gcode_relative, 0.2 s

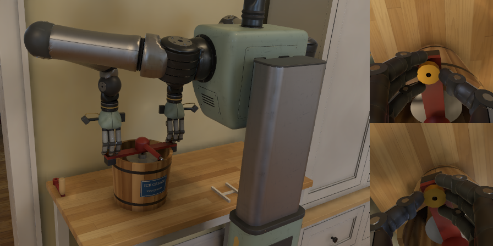R 389 38 232, 0 0 -100, -97 23 0, 24, tips 0 -18 144, 23 14 145, 0 24 148, -23 15 145. L 386 299 232, 0 1 -100, 98 -18 -1, 23, tips 0 18 145, 23 -14 145, 0 -23 148, -23 -14 145. Base. Camera -789 783 806, 78 -53 -35, -54 -84 6

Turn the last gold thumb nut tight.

T1 G91 G1 X-0.4 Y-1.7 Z-0.6 A0.0 B0.1 C-24.6 S8.9
T1 M100 (thumb) 0.0 1.3 -0.4
T1 M100 (index) 0.0 -1.4 0.0
T1 M100 (middle) 0.0 -2.9 -1.0
T2 G91 G1 X-0.5 Y-2.2 Z-0.8 A-0.1 B0.1 C-25.5 S8.0
T2 M100 (middle) 0.0 -0.6 -0.9
